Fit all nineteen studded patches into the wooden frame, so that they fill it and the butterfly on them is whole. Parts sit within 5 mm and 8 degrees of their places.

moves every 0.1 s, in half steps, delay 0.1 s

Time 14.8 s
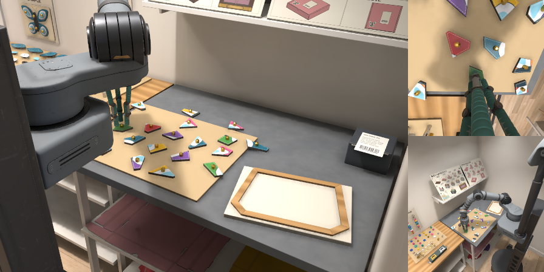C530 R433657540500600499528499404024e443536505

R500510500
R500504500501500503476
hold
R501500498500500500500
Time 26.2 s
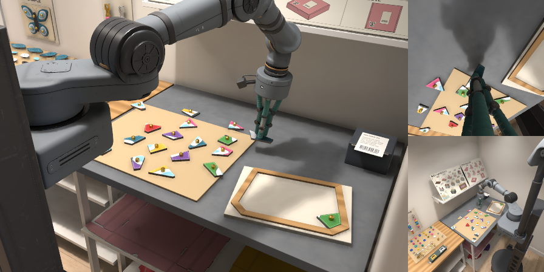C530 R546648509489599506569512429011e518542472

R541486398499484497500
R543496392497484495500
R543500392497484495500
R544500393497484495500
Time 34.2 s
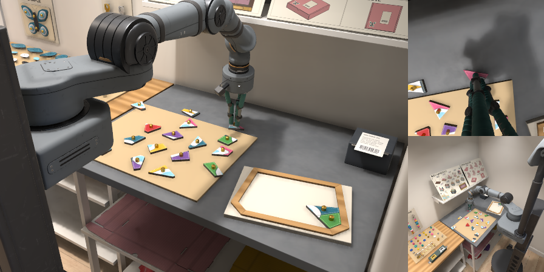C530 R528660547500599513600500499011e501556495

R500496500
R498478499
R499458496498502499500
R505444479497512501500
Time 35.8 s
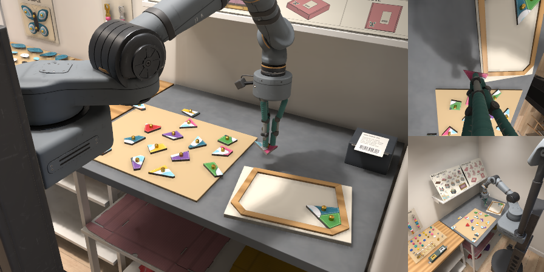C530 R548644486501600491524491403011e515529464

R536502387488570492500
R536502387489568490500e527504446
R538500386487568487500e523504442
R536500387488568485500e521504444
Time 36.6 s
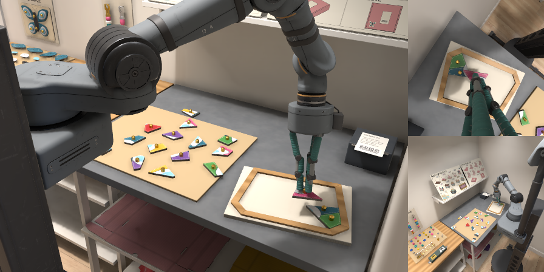C530 R563646437501596473429482432011e526529440

R511536466496522492500
R506532489
R503524499
R500512500
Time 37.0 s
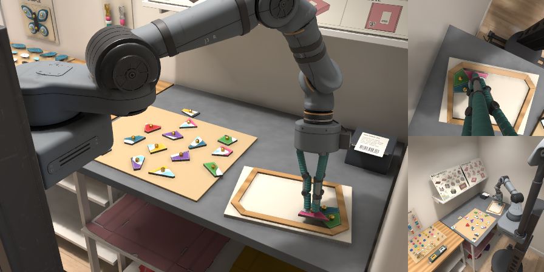C530 R565653430501596470419483444011e530535436

R500504500500500500500
hold
R499500502
hold
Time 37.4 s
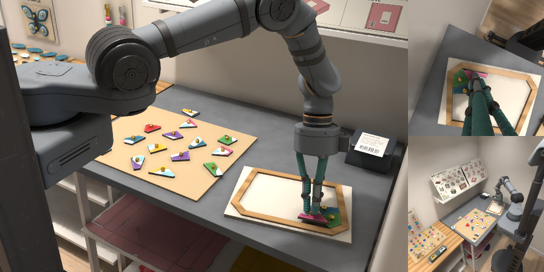C530 R565654430501595470419483444011e530537436

hold
R500502500
R497504501
R497508501502502501500
R499510502
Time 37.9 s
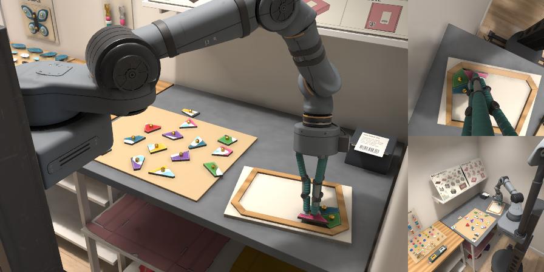C530 R565654430501595470419483444011e530537437

R500510500
R500510500
R501508498
R504504495
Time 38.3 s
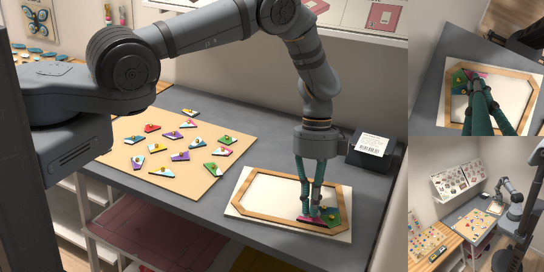C530 R565657431500596471419484444011e530539437

R506502494
R503502497
R502502501
hold
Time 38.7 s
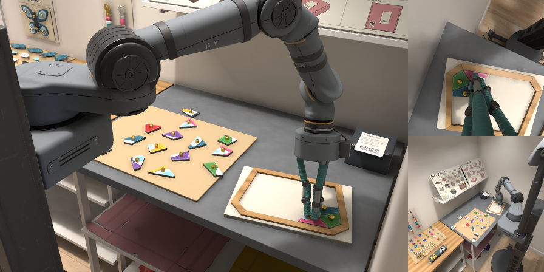C530 R566657430500596471419484444011e531540436

hold
R500502500500500500510
R500502500500500500509
hold
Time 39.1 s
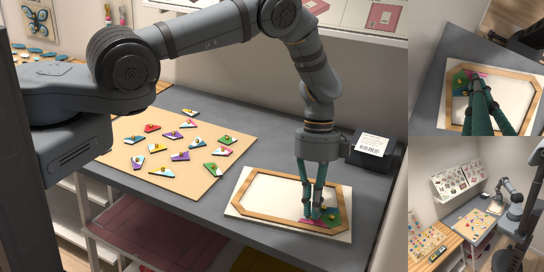C530 R566657430501596471419484444011e531540436

R500500500
hold
R499494502
R499486504
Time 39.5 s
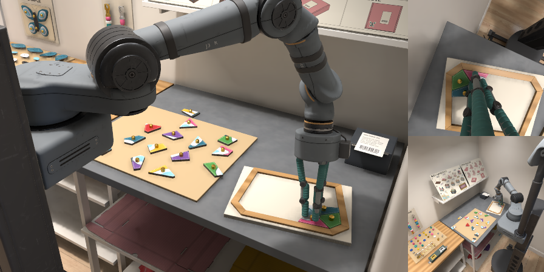C530 R566658430501596471419484444020e531540436

R499478504
R497474503
R490470511499494502500
R477468524501486504505
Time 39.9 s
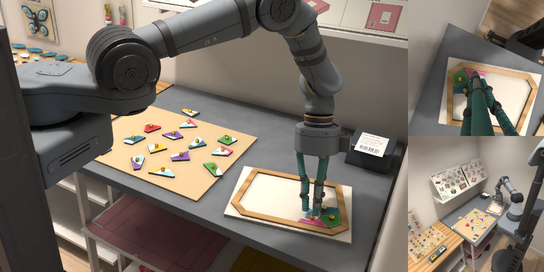C530 R566653431501596471419484444020e530536436

R459474545504476508500
R440484566505466510500
R429494580506460513500
R425500585506456513500
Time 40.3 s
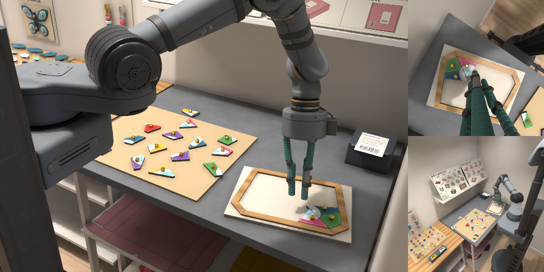C530 R557648440501596474431482430025e525528442

R423502586506454513500
R421500585506454513500
R421500585506454513500e454490548
R423500586507454511500
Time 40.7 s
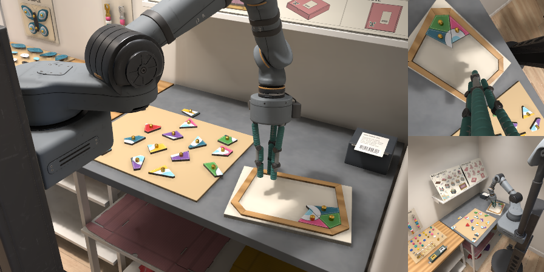C530 R540647459501598478461481410025e515524454

R423500584509456511500
R423500586509456511500
R422502588508454509500
R422500588508454507500
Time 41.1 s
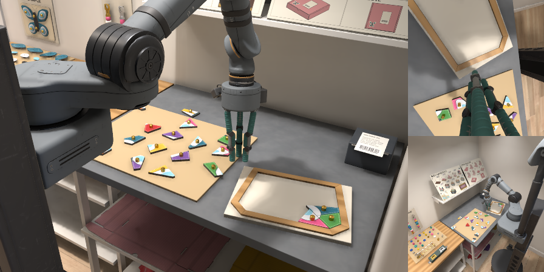C530 R523647478500599484496484401025e505522465

R421500585508454509500
R423500586508454507500
R423500586506454506500
R423500584507454504500
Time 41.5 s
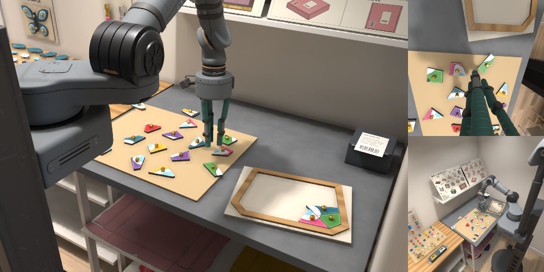C530 R506647497500599490532490406025e493522477

R423500586509454505500
R423500586509454505500e449512533
R428500581508456503500
R433504573508458503500
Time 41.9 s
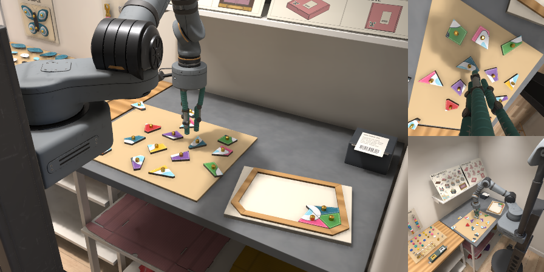C530 R489647516500600495563496422025e481524487

R450516555506470502500
R471528535504482501500
R488532517
R496526505502498501500
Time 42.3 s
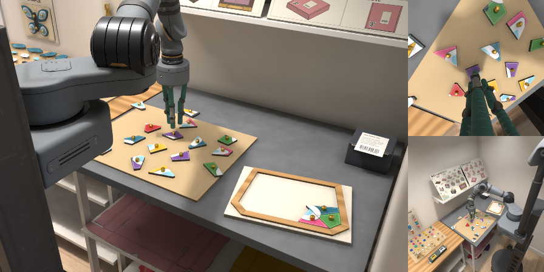C530 R478651528500600498580499440025e473528494

R500516500
hold
hold
R501508498
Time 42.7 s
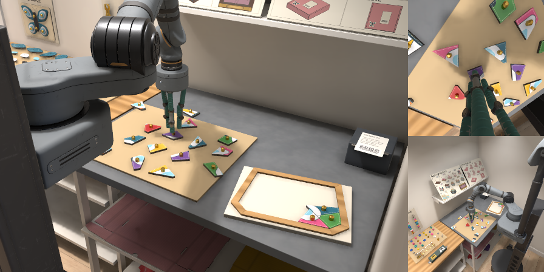C530 R477655529499600499580500441025e473531496

R501518498
R500520500
R499516502
R500508500
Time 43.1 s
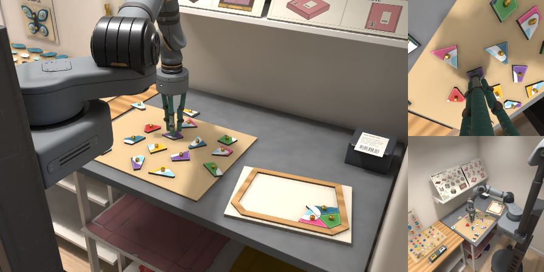C530 R477658529499600499580500441025e473534496

R501504498500500500476
hold
R500500500
hold
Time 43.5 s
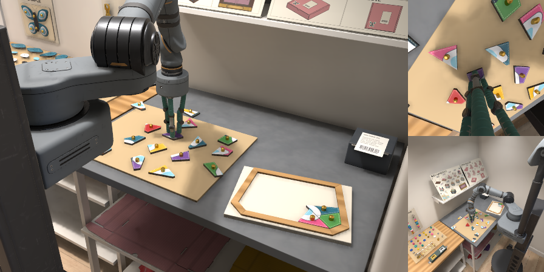C530 R477659529499600499580500441021e473535497

hold
hold
hold
hold
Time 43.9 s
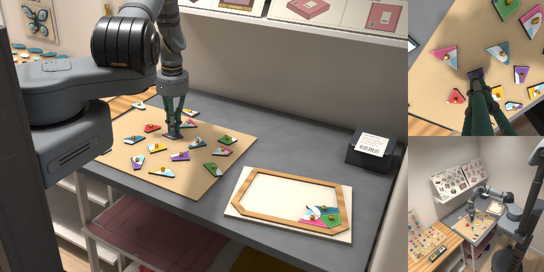C530 R477659529499600499580500441011e473535497

R500498500
R500482500
R503464497500502500500
R516452484498512499500
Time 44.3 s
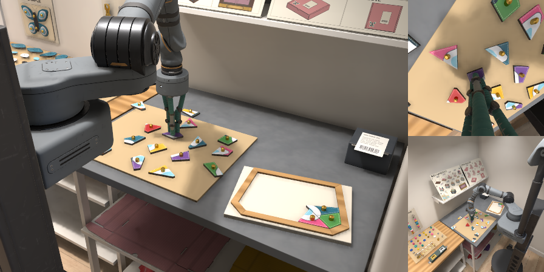C530 R477657529499600499580500441011e473533496

R535450470498522499500
R563460451500536500500
R583474435499550502500
R595486424499558502500
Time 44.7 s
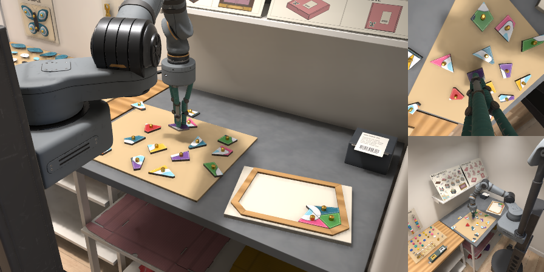C530 R485647523500600499569499428011e478524489

R598496421500560500500
R598502421500562500500
R600502422498562499500e565502437
R601500420498562499500
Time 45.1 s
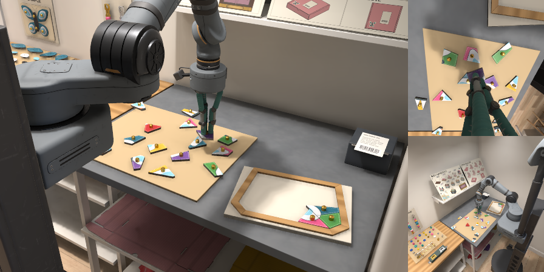C530 R506646506499600500530500405011e494521476

R601500420499562497500
R601500420501562498500
R600500422500562500500
R598500421498560499500
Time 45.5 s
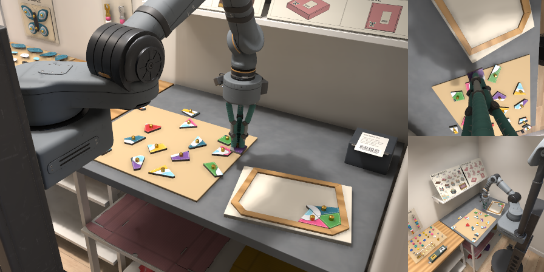C530 R529646488499600500482500402011e508522462

R600500422499560497500
R600500422499562497500
R598500421498560499500
R600500422501560498500
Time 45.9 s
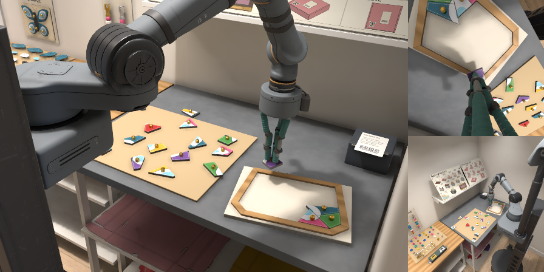C530 R550646470498600500439499421011e521525449

R598502423501560498500
R592508426499556497500
R580518436498550499500
R556530460499534497500
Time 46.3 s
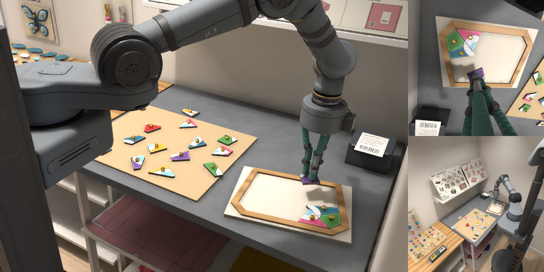C530 R572646453498600501410498456011e531533437

R535536478499520497500
R515532492
R504524499
R499514502
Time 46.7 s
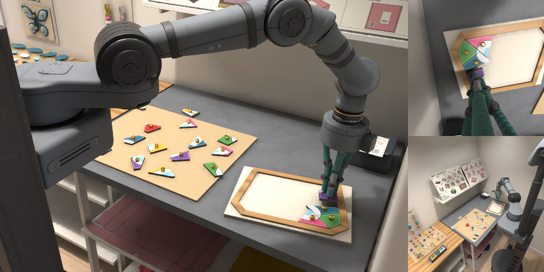C530 R580653446498600501404498474011e536543433

hold
hold
hold
R500500500
R503502499
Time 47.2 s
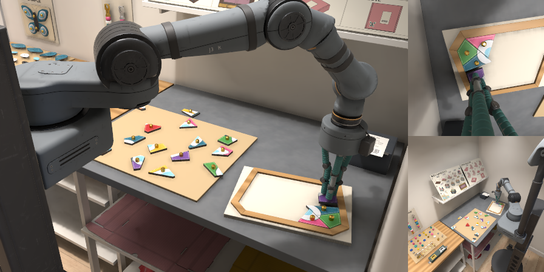C530 R580655447499600500404499473011e536544434

R503506499500498500500
R503508499
R502508501
R500508500
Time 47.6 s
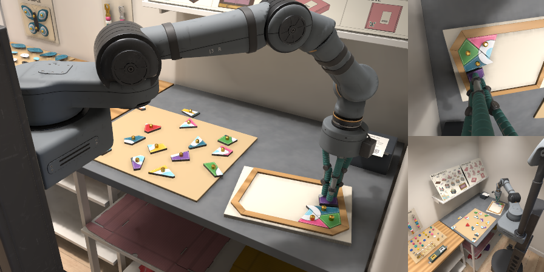C530 R581656446498600500404499472011e536546434

R500508500
R503506497
R504502495
R504502495
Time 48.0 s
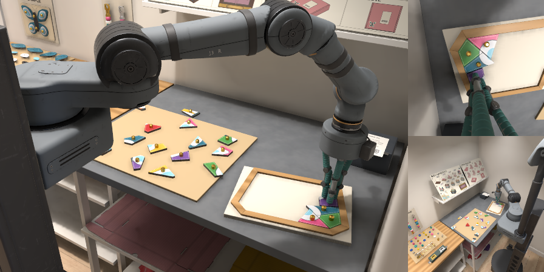C530 R581658446498600500404499472011e536547434

R501502498
R500502500
hold
hold
R500502500500500500510
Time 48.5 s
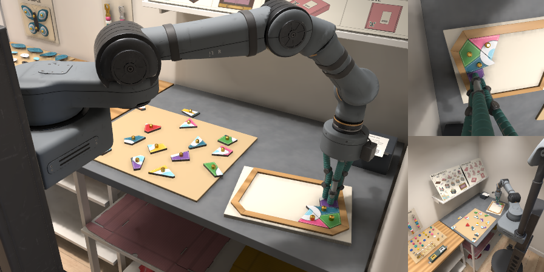C530 R581658446499600501404499472011e537548433

R500502500500500500508
hold
hold
R500490500
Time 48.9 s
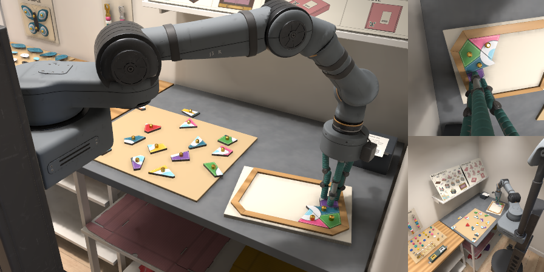C530 R581658446499600501404499472019e537548433

R500476500
R491466508500496500500e491470497
R474460521500490500500
R455464540500480500505
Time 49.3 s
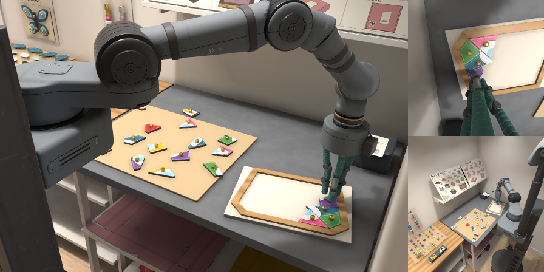C530 R581654446499600501404499471019e536544433

R433476562500468500500
R416490580499462502500
R408498585499458502500
R406500585499458502500
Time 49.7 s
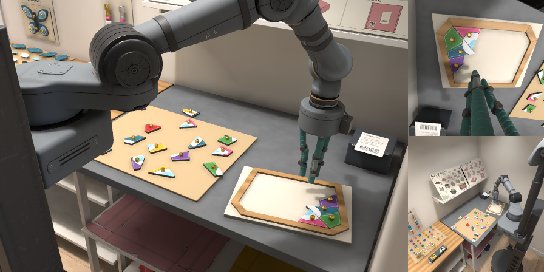C530 R567648459499600500413499451024e529532441

R409500583502458501500
R406500586502456501500e451486559
R407500583499458502500e449492559
R409500583499458502500
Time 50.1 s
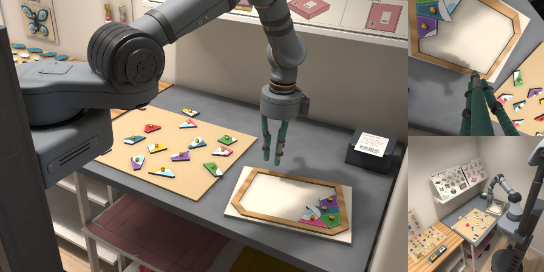C530 R546648478500600500434500425024e518526455

R408500585499458502500
R411502584501460503500
R418504576502462501500
R437512557500470500500
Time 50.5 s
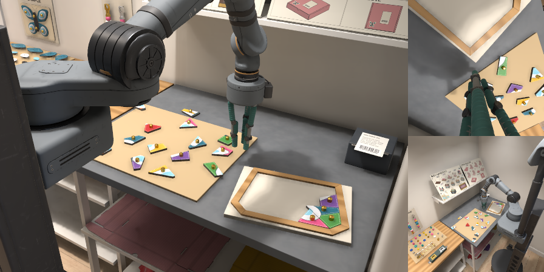C530 R526648496499600499460499408024e506525469

R458522537499482502500
R481528519501492503500
R495524509502496501500
R500516500
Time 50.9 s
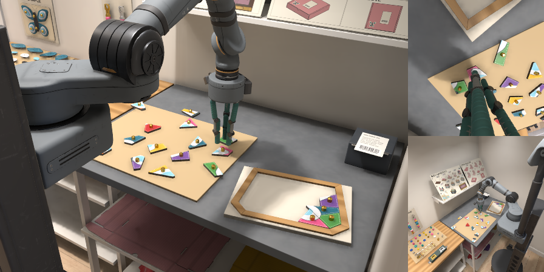C530 R516653505499600499476499403024e501528477

R500506500
hold
hold
hold
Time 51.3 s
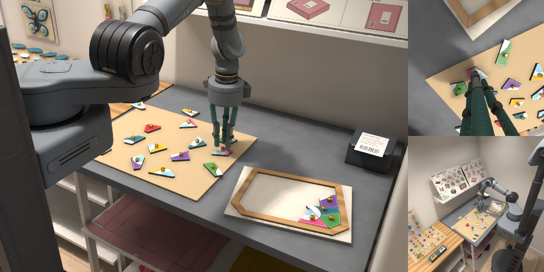C530 R516655505499600500476499403024e501530478

R501508498
R501518498
R500520500
R501514503
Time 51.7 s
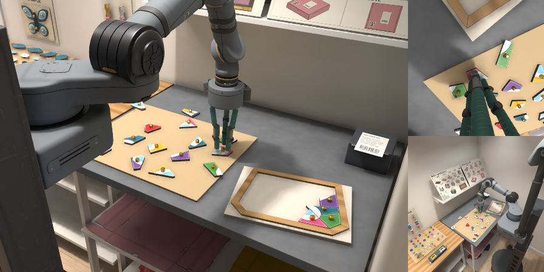C530 R516657505499600499476499403024e501531478

R500508500
R500504500500500500476
hold
hold
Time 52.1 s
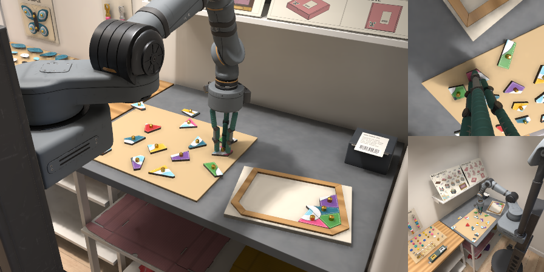C530 R516659505499600499476499403023e502533479

hold
hold
hold
hold
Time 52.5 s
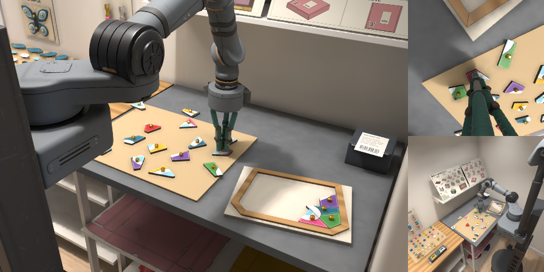C530 R516659505499600499476499403011e502533479

hold
R500496500
R501482498
R503466497
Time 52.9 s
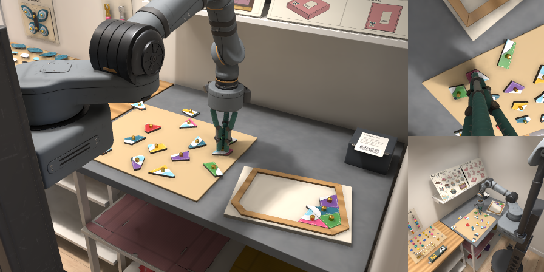C530 R516658505499600499476499403011e502533479

R515454488500498500500
R532450475500494500500
R557458456499490502500
R576472443499486502500
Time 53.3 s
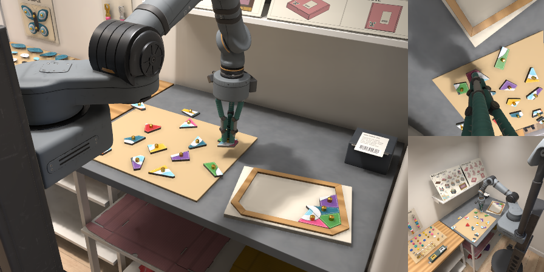C530 R521648501499600500479500402011e502525474

R589488437500484500500
R592498432498484499500e551516443
R592500432498484499500
R593500430501484498500
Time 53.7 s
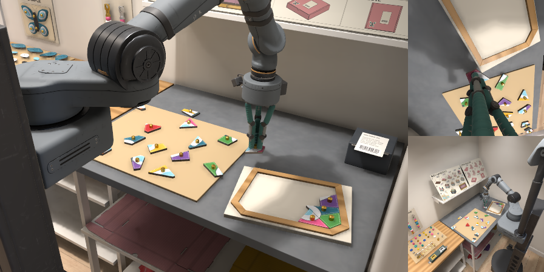C530 R541646487498600499491499400011e513525462

R593500430501484498500
R592500434501484498500
R592500432499484497500
R590502433499484497500
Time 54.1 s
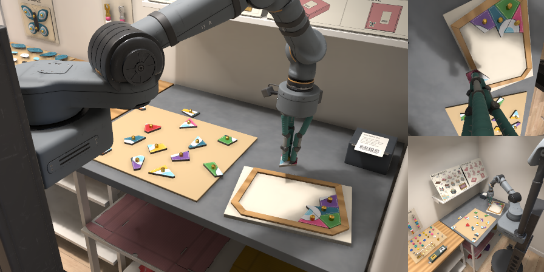C530 R561646472498600500504500400011e524530450

R586508438501484498500
R575518445500486500500
R553530463499490497500
R532538481499494497500
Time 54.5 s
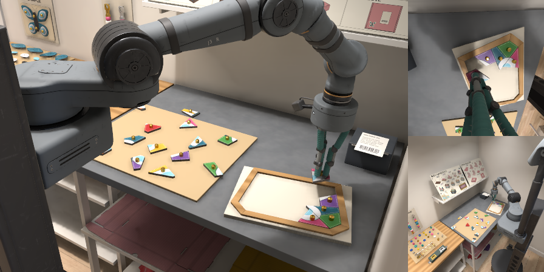C530 R579649458497600500514501401011e533540441

R515532494
R504524499
R500512500
hold
